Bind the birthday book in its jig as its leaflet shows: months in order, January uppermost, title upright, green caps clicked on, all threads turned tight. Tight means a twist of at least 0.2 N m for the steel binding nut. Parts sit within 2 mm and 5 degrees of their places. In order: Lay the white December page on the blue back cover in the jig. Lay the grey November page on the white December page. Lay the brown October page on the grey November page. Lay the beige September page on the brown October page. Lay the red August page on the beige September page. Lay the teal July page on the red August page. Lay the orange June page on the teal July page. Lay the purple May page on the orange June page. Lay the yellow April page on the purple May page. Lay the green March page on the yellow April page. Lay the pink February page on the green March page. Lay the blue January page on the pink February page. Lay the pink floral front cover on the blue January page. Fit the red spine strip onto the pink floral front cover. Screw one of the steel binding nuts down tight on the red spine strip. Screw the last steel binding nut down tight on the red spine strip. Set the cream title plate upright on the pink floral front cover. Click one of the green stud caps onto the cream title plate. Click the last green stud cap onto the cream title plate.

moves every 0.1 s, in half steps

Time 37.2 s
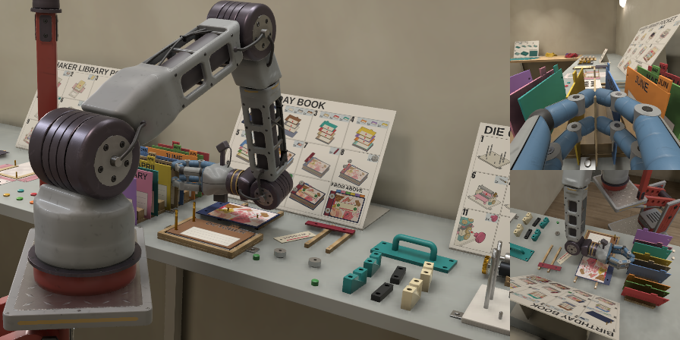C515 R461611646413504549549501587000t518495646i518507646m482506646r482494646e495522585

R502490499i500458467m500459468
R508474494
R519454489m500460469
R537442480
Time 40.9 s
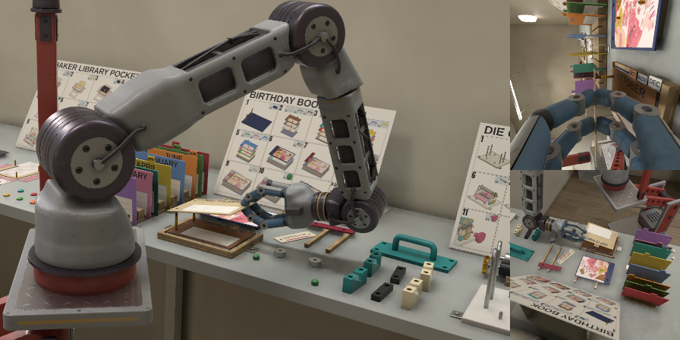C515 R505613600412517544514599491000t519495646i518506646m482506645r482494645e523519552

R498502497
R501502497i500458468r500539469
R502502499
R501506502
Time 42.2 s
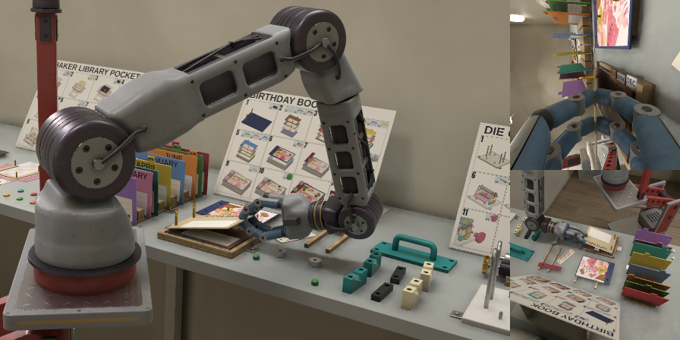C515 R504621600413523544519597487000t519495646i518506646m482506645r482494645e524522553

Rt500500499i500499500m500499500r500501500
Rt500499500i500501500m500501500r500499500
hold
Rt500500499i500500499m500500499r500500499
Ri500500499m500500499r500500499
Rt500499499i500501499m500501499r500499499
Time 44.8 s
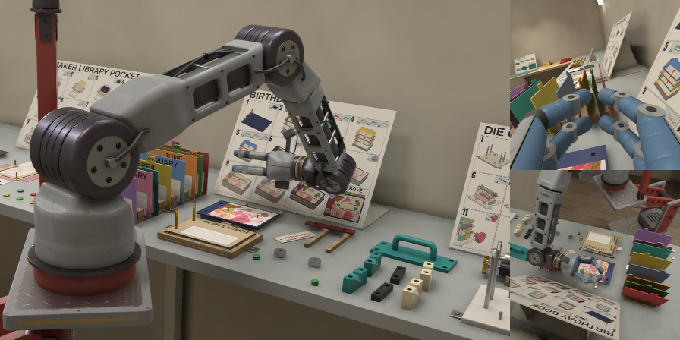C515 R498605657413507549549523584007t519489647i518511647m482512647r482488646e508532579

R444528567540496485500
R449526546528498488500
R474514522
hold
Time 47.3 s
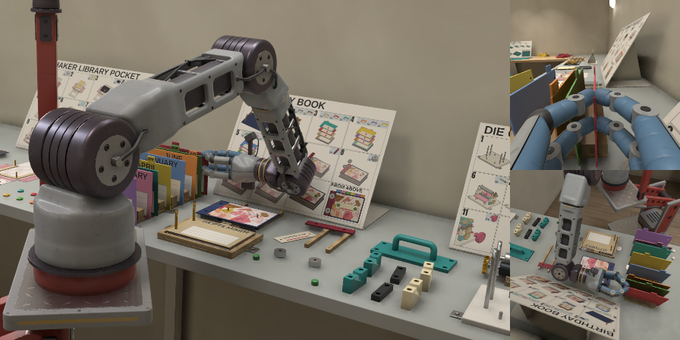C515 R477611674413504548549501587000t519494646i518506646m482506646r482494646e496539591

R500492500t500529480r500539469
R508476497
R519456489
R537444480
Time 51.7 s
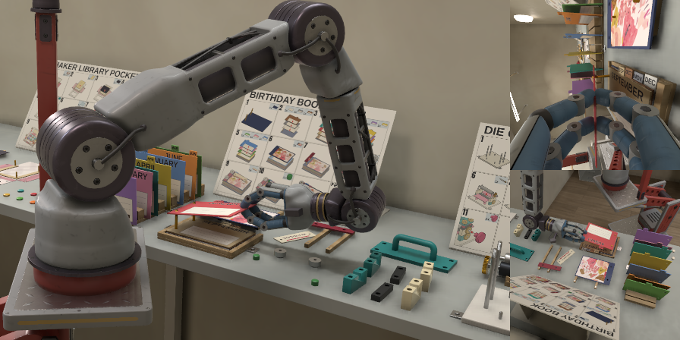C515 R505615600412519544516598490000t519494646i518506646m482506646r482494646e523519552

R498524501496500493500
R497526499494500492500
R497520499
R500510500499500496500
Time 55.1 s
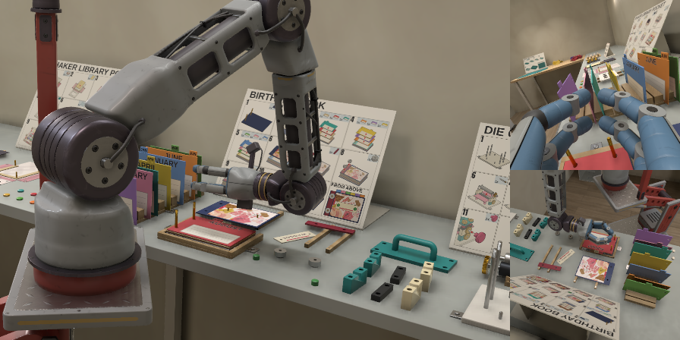C515 R474605616413507550550522584007t519488646i518511646m482512646r482489647e507511566

R424528541541494482500
R450520526524498489500
hold
R500502500
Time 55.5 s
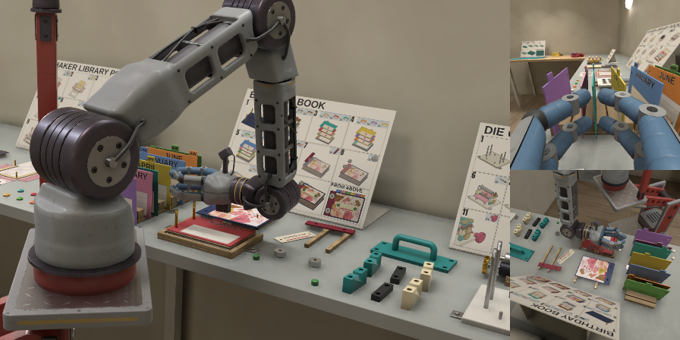C515 R464609622413504548549501587007t519488646i518511646m482512646r482489647e503515574

R500500500500500500500
R497502502
R468506517
R435512532
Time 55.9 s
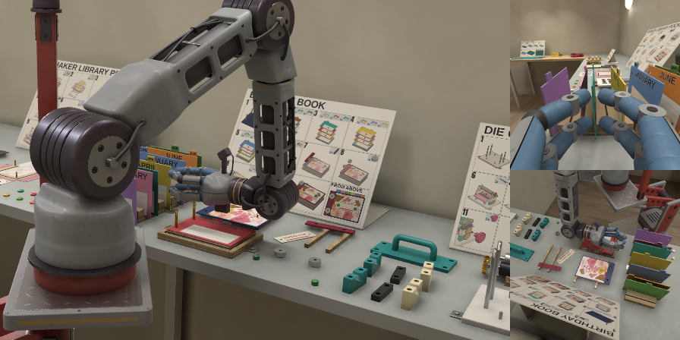C515 R461609623413504549549501587007t519488646i518511646m482512646r482489647e501516576

R435512532
R460506522
R483502511
hold
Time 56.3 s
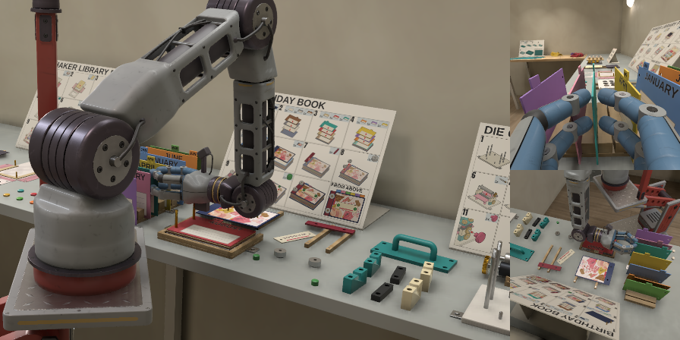C515 R452611628413504548548501588007t519488646i518511646m482512646r482489647e495516582

R500500500r500499500
hold
Rm500499500r500501500
Rt500504500i500496500m500496500r500504500
R501498502
R501494502t500504500i500496500m500496500r500505500
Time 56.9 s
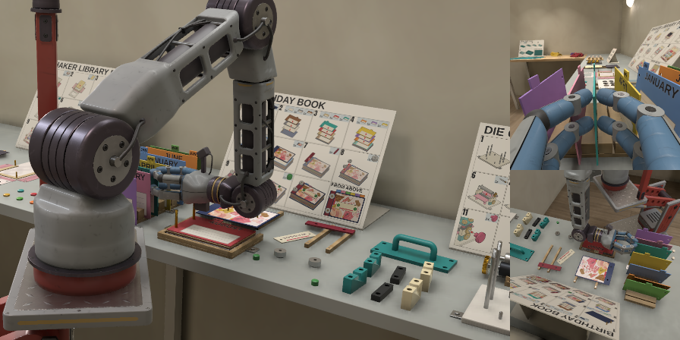C515 R452611628413504548549501587002t519491646i518509646m482509646r482491646e494516582

R502486499t500504500i500496500m500495500r500505500
R513466494t500504498i500493497m500494497r500506497
R527448487t500516491i500476486m500476486r500523486
R548440475t500526483i500462473m500463473r500537473
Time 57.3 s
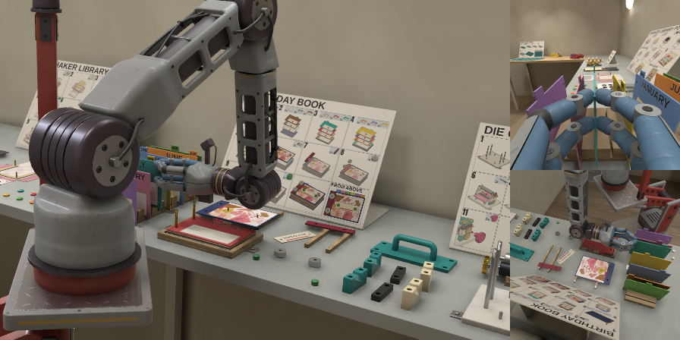C515 R454604627413505549549501587000t519493646i518507646m482507646r482493646e494511578

R566444462t500529480i500459467m500459468r500541467
R581458455i500460469m500460469r500540469
R588474452
R592488450
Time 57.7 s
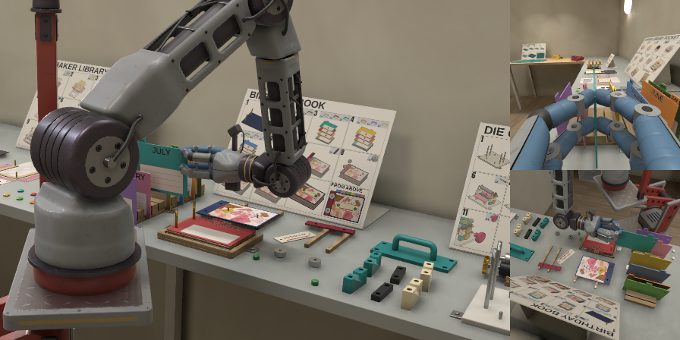C515 R470595618413505549549501587000t519495645i518506645m482506645r482494645e502504565

R592496450t500527482
R584500453493500504500
R574500460484502508500
R555500470467504515500
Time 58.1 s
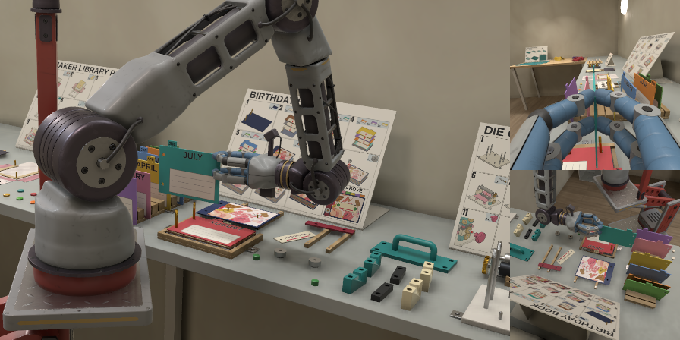C515 R488595608413505549549507587000t519494645i518506645m482506645r482494645e511506556

R537500483451504524500
R525504488441504528500
R524510489439506527500
R524514489439506527500
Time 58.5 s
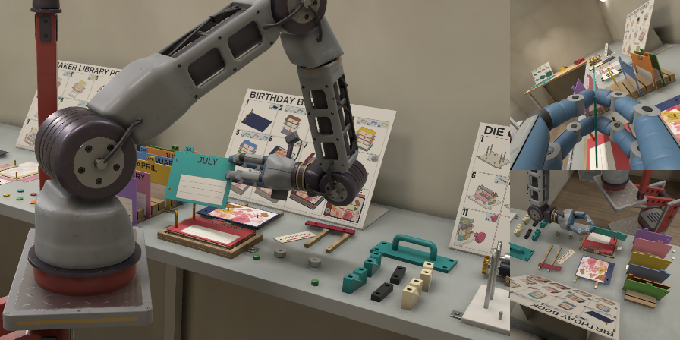C515 R495596605413509549547549574000t519494645i518506645m482506645r482494645e514506552

R522518490439506527500
R522524490437506528500
R523530487437506528500
R524534489439508527500
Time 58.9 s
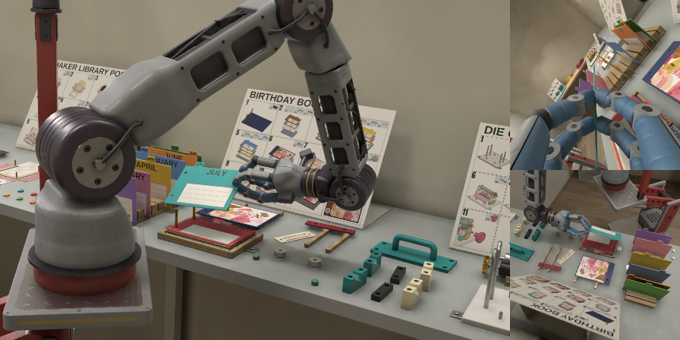C515 R500601602413513548535584541000t519494645i518506645m482506645r482494645e517509551

R522534490439508527500
R522536490439506527500
R522538490441506528500
R514530493461504517500
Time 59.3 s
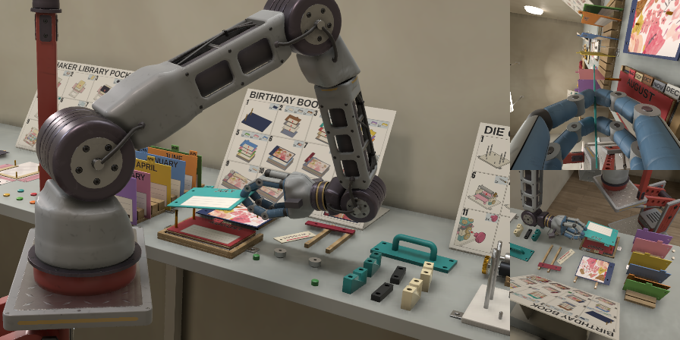C515 R505609600412517545518598498000t519494645i518506645m482506645r482494645e521515550

R505518497485502506500
R500508500
R500504500500500500500
R500500500
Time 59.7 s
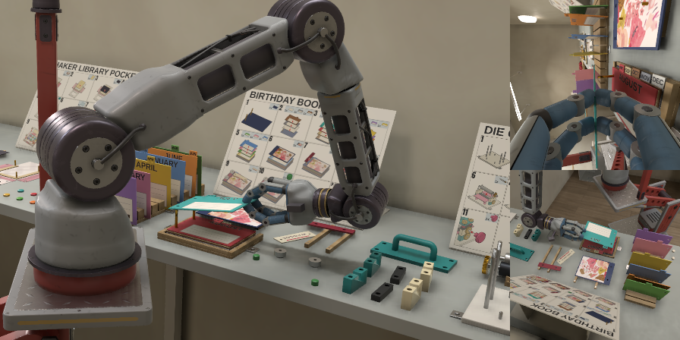C515 R505611599412517544515598491000t519494645i518506645m482506645r482494645e522517551

hold
hold
R498502501500502500500
R498504501498504501500
R497506499
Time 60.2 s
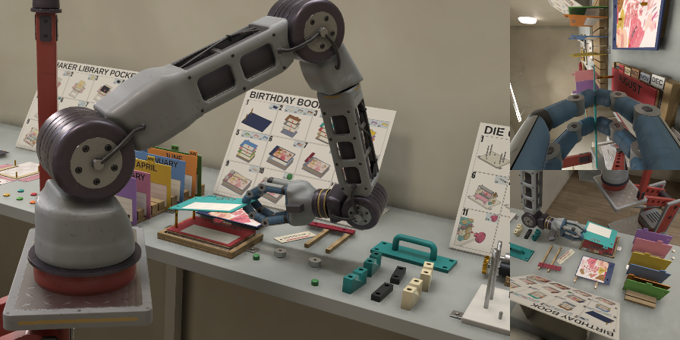C515 R505612600413517546515598490000t519494645i518506645m482506645r482494645e522517551

R497506499
R498506501
R499506503
hold
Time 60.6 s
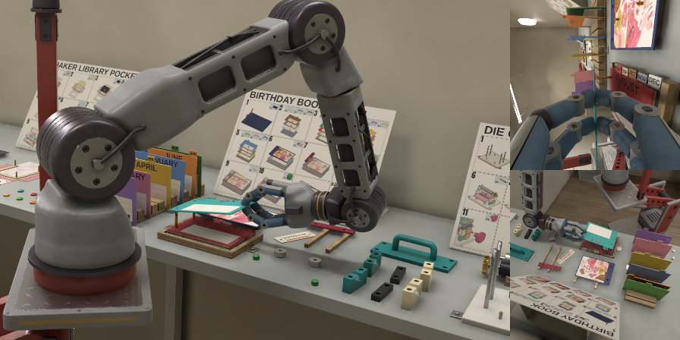C515 R505613600413517546514598490000t519494645i518506645m482506645r482494645e523518551

R497504499
hold
R499502498
R501502497
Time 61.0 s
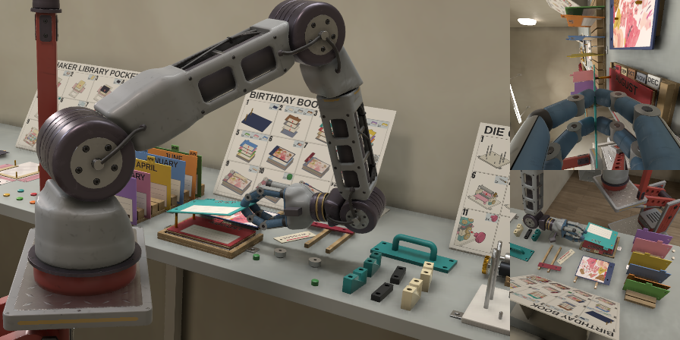C515 R505614600413517546514598490000t519494645i518506645m482506645r482494645e523519551

R502506499i500460468
R501512502498500497500
R498520501497500495500
R497524499497500495500
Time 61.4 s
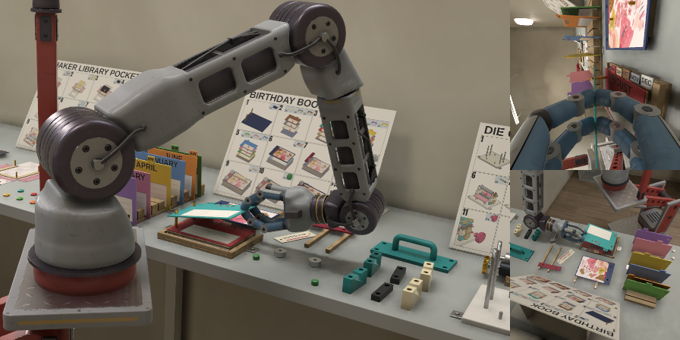C515 R505615600413519546516598489000t519494645i518506645m482506645r482494645e523519551

R497524499497500495500
R500514500
hold
R500500500499500498500
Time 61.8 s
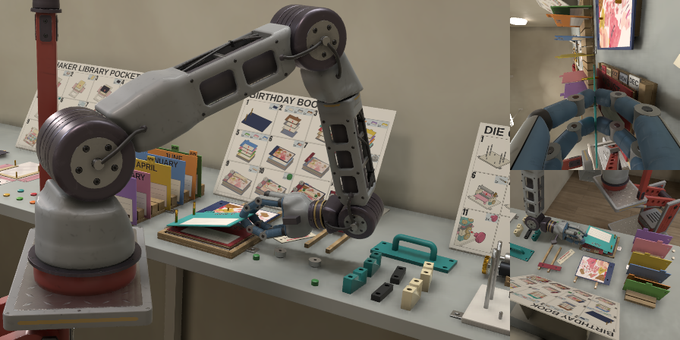C515 R504619600414522545518598487000t519494645i518506645m482506645r482494645e524521552

hold
R500500500
Rt500522486i500466476m500467477r500533477
Rt500509496i500485493m500486493r500514493
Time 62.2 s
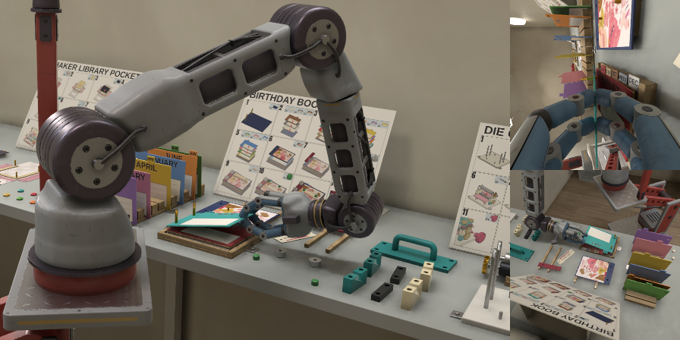C515 R504620600414523545519597487000t519494645i518506645m482506645r482494645e523520552

Rt500499500i500500501m500499500r500500501
Ri500501500m500501500r500499500
Rt500500499
Rt500500499i500500499m500500499r500500499
Ri500500499m500500499r500500499
hold
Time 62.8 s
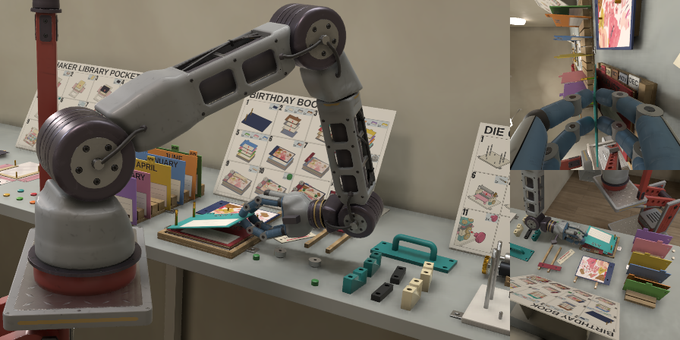C515 R504620600414523545519597487001t519491645i518509646m482509646r482492646e523520552

R503500498
R520498484
R539494469
R540484470
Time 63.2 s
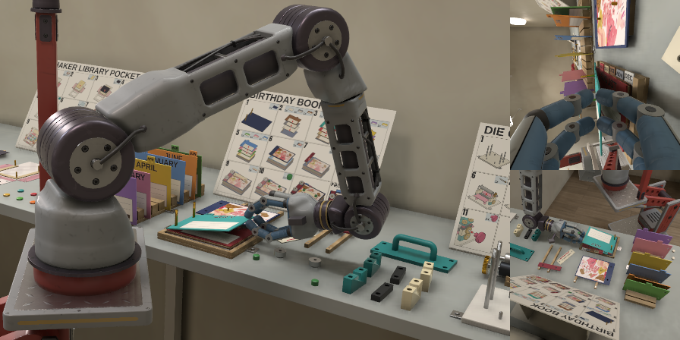C515 R509619596414523545519597487001t519492645i518509645m482509645r482492645e525521549

R529474483504498499500t500499501i500501501m500501501r500498501
R508460519525496490500t500498501i500502501m500502501r500497501
R492452556549494479500t500498501
R480450578561492473500t500498501i500502501
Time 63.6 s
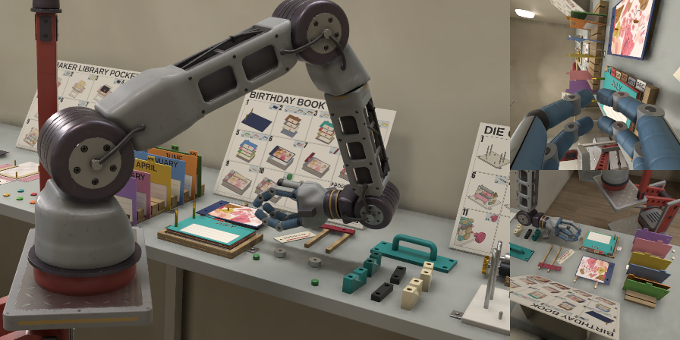C515 R511611600414521547526596505004t519490646i518510646m482510646r482490646e523517549

R478456582564490474500
R473466586563492475500i500501500
R470476588561492476500r500499500
R464486590560492474500
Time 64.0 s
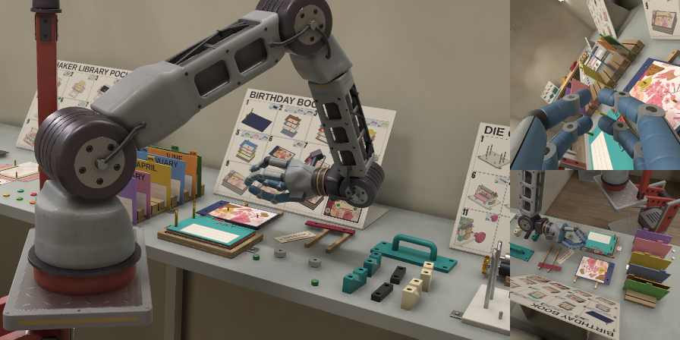C515 R506603618414515549542577548006t519489647i518511646m482511646r482489646e517515558

R459498590558494475500
R456506592558494478500
R456510592558494478500
R453514592556494476500m500501500
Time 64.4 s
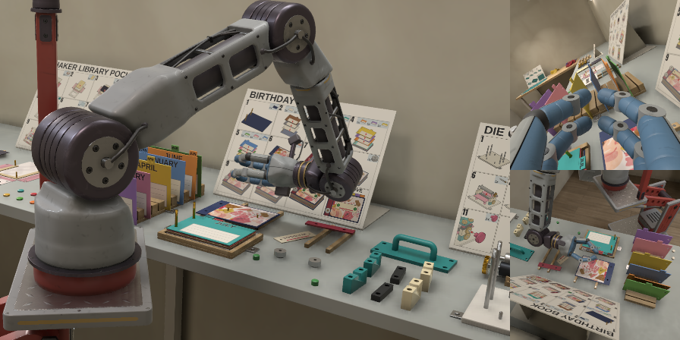C515 R497604638414509550549542577006t519489647i518511646m482511646r482488646e511521570

R448516588554494476500
R440524579547494480500
R434528564540496485500
R455522537525498490500
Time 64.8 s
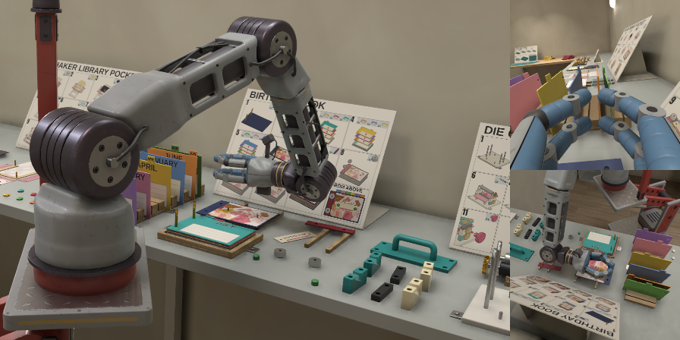C515 R485608654412504548548505587006t519489647i518511646m482512646r482488646e504530582

R482508512
hold
hold
R467508520
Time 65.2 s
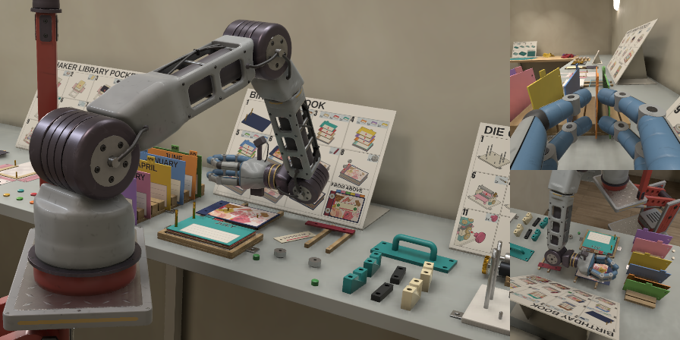C515 R482609656413504548548501588006t519489647i518511646m482512646r482488646e502530583

R435512539
R435512536
R463506520
R485502510
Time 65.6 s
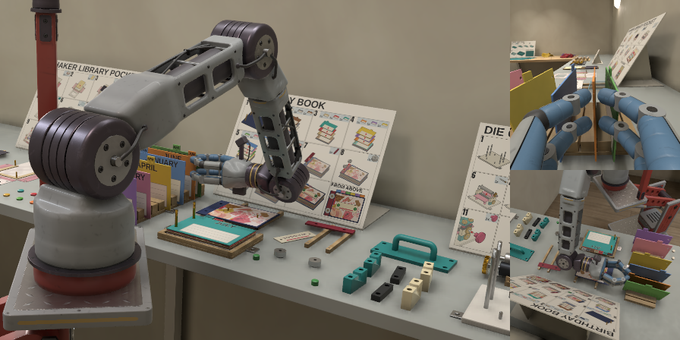C515 R471611662412504548548501588006t519489647i518511646m482512646r482488646e496531588

hold
Rm500501501
hold
Rt500502500i500500501m500500501r500501500
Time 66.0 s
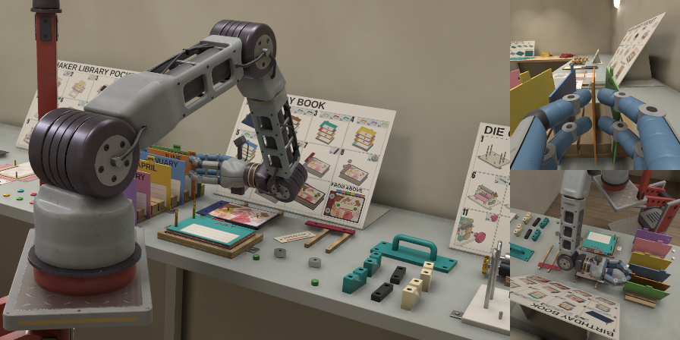C515 R471611663413504548549501587006t519489647i518511646m482511646r482488646e496531589

Rt500505500i500496500m500496500r500504500
R499500498
Rt500505500i500495500m500495500r500504500
Rt500500499i500501500m500498500r500505500
Rt500506497i500492496m500492496r500507497
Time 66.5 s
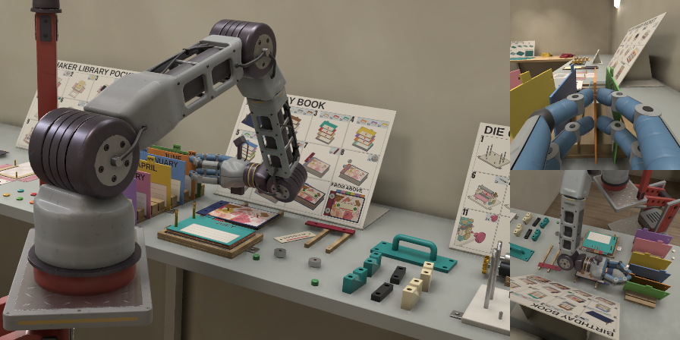C515 R471611663413504548548501587000t519493647i518509647m482508647r482492647e496531589

Rt500518490i500474485m500475485r500524486
Rt500528482i500461472m500462472r500537473
Rt500531479i500458467m500459467r500540468
R500494500t500530480i500459468m500459468
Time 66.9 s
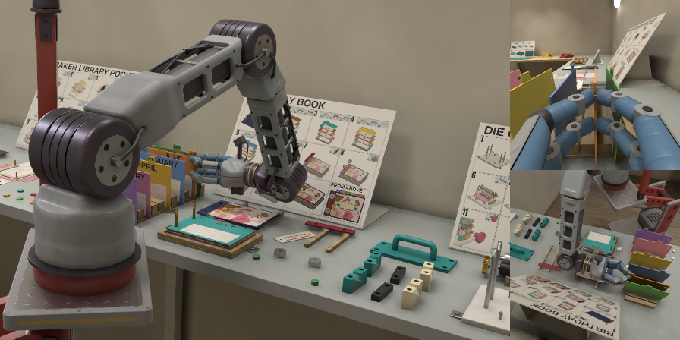C515 R471611663413504548548501587000t519495645i518507646m482506645r482494645e496531589

R504484499t500529480r500539469
R514464493m500460469r500539470
R529446485
R550440474
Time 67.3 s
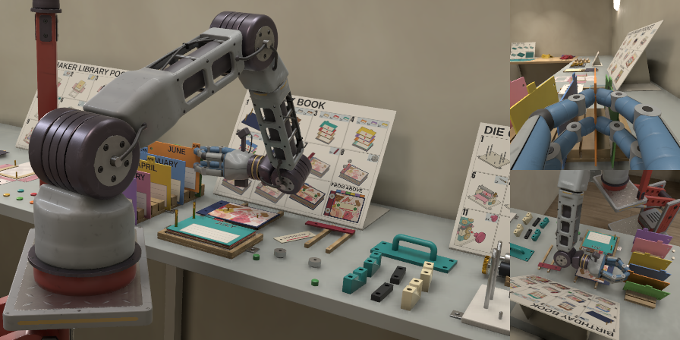C515 R473606662413504548548501587000t519495645i518507646m482506645r482494645e496526586

R569444463
R581458455
R587472453
R592488450
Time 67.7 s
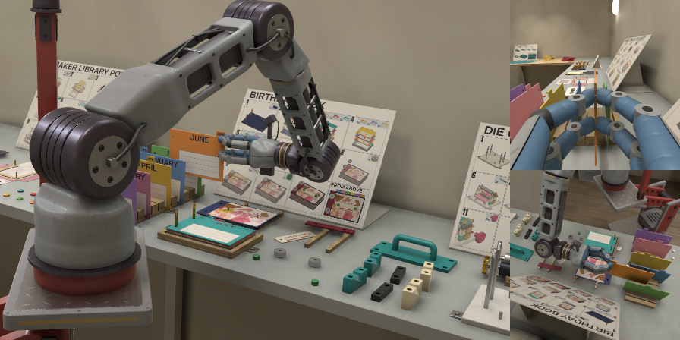C515 R490595652413504549549501587000t519495645i518507646m482506645r482494645e504521577

R590496447498500501500
R581500445491502504500
R564500445481502508500
R536500442465502516500
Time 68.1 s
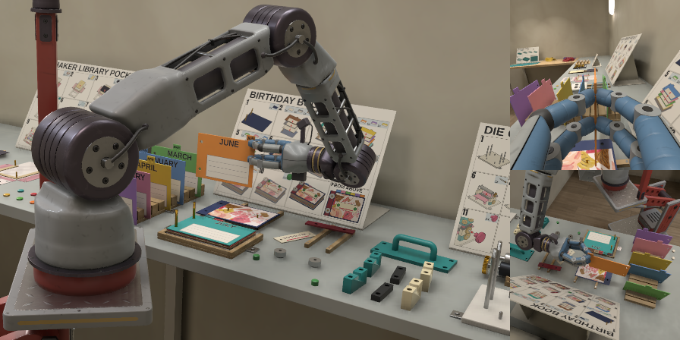C515 R507595641413505549549508586000t519495645i518507646m482506645r482494645e513522568

R512500439451504524500
R499504438441506528500
R496510437439506527500
R495516438439504527500
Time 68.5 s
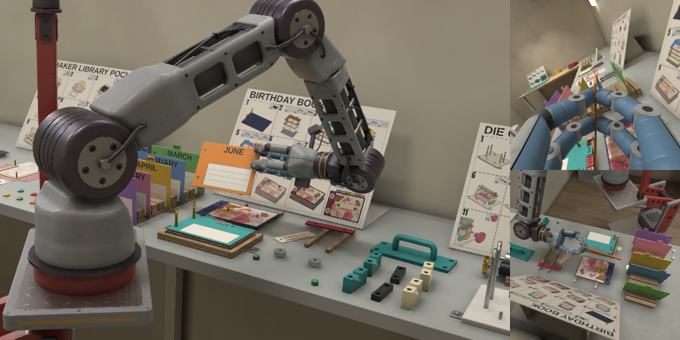C515 R508596628414509550547550573000t519495645i518507646m482506645r482494645e515517562

R495518438439504527500
R495524438439506527500
R496528437439506527500
R496534437440506529500
